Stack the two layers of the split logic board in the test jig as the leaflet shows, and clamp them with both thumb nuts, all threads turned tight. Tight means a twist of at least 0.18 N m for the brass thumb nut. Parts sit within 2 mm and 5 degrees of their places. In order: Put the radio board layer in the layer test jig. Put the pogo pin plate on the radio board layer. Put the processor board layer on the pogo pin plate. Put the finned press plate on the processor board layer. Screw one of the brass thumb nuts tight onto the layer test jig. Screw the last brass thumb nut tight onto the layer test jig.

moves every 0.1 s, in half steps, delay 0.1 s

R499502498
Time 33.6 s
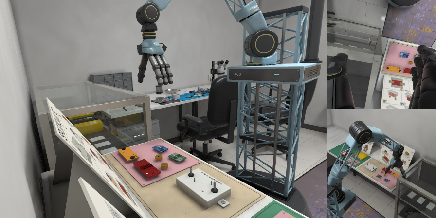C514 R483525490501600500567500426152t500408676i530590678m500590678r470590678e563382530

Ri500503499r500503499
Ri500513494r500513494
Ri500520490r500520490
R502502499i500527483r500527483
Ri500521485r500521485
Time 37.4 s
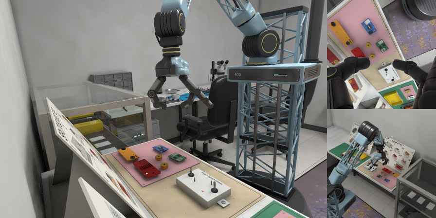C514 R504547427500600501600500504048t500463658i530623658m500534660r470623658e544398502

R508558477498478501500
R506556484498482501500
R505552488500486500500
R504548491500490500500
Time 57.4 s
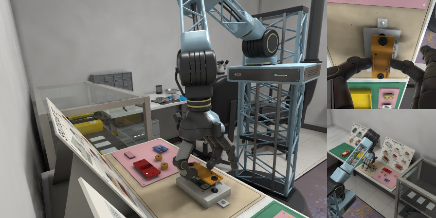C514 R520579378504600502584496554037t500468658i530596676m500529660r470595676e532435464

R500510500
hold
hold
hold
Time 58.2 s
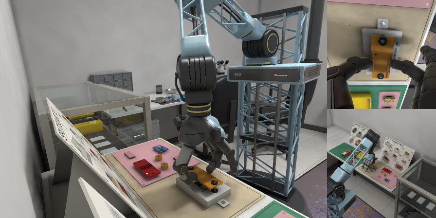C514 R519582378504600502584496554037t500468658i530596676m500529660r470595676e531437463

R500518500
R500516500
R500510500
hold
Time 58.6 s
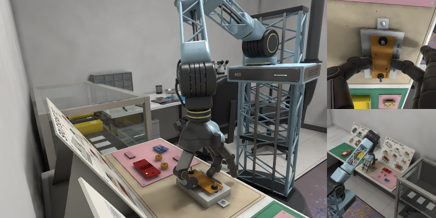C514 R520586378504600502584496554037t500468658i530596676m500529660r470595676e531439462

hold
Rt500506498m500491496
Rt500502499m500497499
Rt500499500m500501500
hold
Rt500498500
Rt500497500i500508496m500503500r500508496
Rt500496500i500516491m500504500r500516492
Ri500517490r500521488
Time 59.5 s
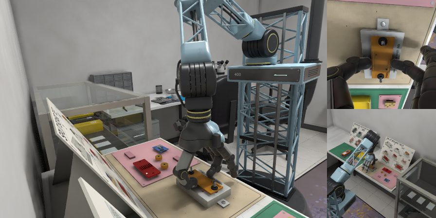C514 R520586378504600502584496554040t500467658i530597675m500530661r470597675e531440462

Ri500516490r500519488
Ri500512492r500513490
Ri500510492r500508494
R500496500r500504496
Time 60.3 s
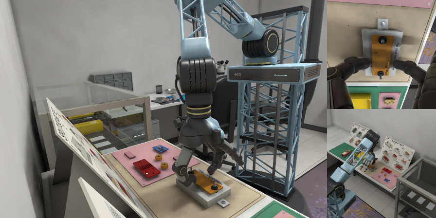C514 R519582378504600502584496554047t500464658i530620661m500534661r470624657e531437463

R483462536500502500500i500503497
R471476558500506500500i500503497
R463492577501510502500i500503497
R460502588501514502500i500507494
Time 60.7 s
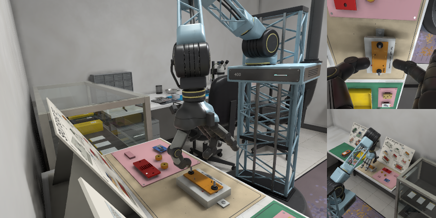C514 R516574385503600501585497553048t500463658i530618663m500534661r470624657e531429471

R457502591500516500500
R457502591500516500500i500507493
R457502591501516502500i500503497
R457502591501516502500i500502498
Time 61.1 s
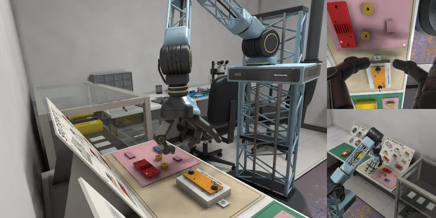C514 R507573405502600501590498543048t500463658i530624658m500534661r470624657e529423483

R457502591501516502500i500503498
R458504593501516502500i500504496
R459504590501516502500i500502498
R463510581500512500500
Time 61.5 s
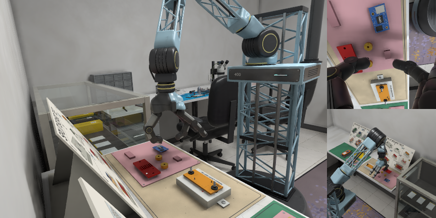C514 R497574425500600500595499531048t500463658i530624658m500534661r470624657e528417495

R466520570500510500500
R475530553
R486536531
R493532512
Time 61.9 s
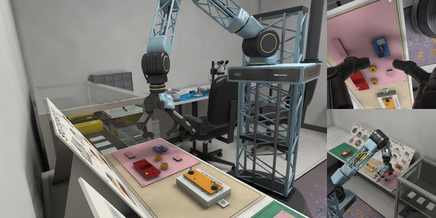C514 R490577441500600500597500524048t500463658i530625657m500534661r470624657e525417504

R497522503
R500510500501502502500
hold
R501502498500500500500
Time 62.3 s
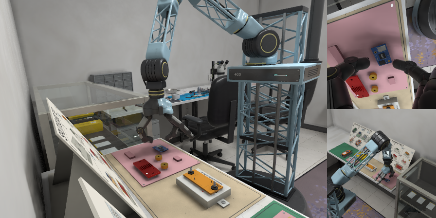C514 R489582443500600500597500524048t500463658i530625657m500534661r470624657e524420503

hold
hold
R501508498
R503516497
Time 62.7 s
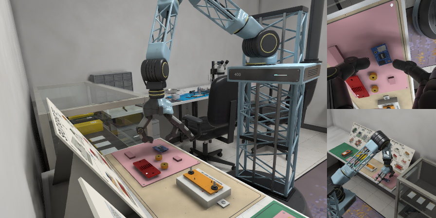C514 R489582442500600500597500523048t500463658i530625657m500534661r470624657e524420503

R503528495
R503536495500502500500
R501532498
R500520500
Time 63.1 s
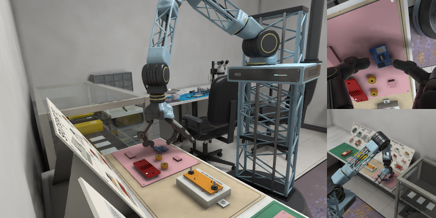C514 R490587442500600500597500523048t500463658i530625657m500534661r470624657e522423501

R500512500
R499510498
hold
hold
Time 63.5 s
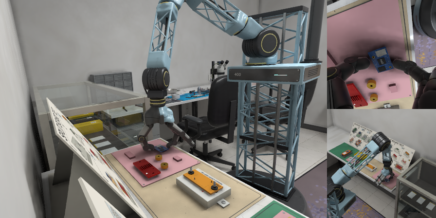C514 R490590442500600500597500523048t500463658i530625657m500534661r470624657e521425500

Rt500501500m500499500
Rt500505500m500495500
Rt500508500m500492500
Rt500510500m500494500
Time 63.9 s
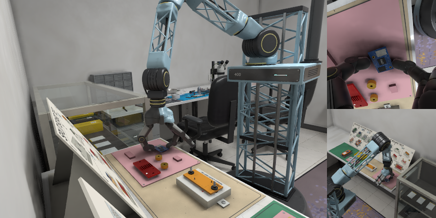C514 R490590442500600500597500523043t500466658i530625657m500532661r470624657e521425499

Rt500506500m500494500
Rt500500499i500499501m500497498r500500501
Rt500499499i500494505m500496498r500496504
Ri500493506r500493506
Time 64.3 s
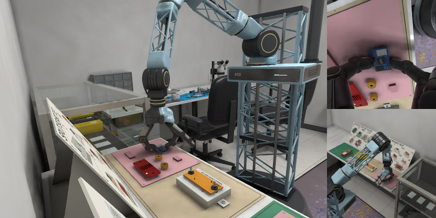C514 R490590442500600500597500523034t500470658i530624657m500527660r470624657e521425500

Rt500502499i500493506m500497499r500493506
Ri500492506r500493506
R500500500r500493505
Ri500495503r500496503
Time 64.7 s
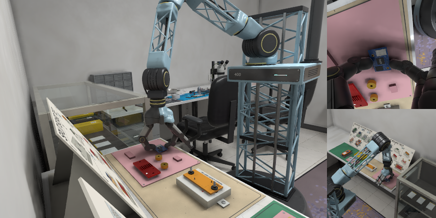C514 R490590442500600500597500523033t500470658i530615665m500527660r470616664e521425499

Ri500495503m500497500r500499500
R501500498t500502500i500496503r500498501
R501498498i500497502r500497502
R500496500m500497499r500496503
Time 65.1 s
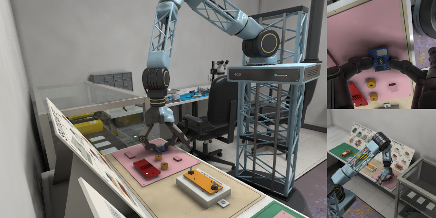C514 R490589442500600500597500523031t500471658i530609669m500526660r470612667e521425500

R500494500t500502499
R500490500
R501486498
R501482498
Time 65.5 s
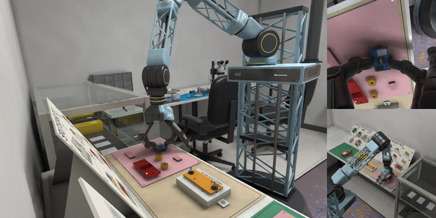C514 R490587442500600500597500523031t500471658i530608669m500525660r470609669e522424500

R500480500
R500488500
R500498500
hold
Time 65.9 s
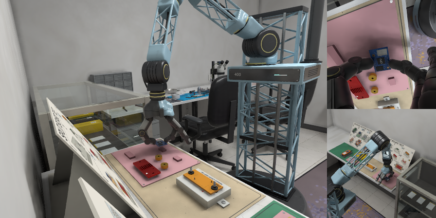C514 R490583441500600500597500523031t500471658i530608669m500525660r470608670e523421502

R500502500
R500500500
R500496500
R501488498
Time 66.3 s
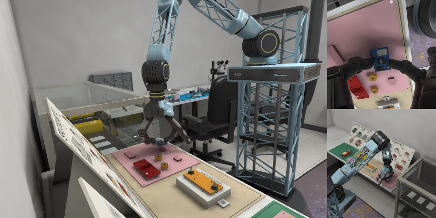C514 R490583442500600500597500523031t500471658i530608669m500525660r470608670e523421502

R506474492
R509464481
R518464460500498500500
R527472441
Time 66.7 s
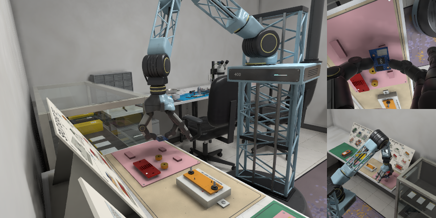C514 R491577439500600500597500523031t500471658i530608669m500525660r470608670e526418503

R537486423502496499500
R542494411
R544500407500496500500
R544502407500494500500
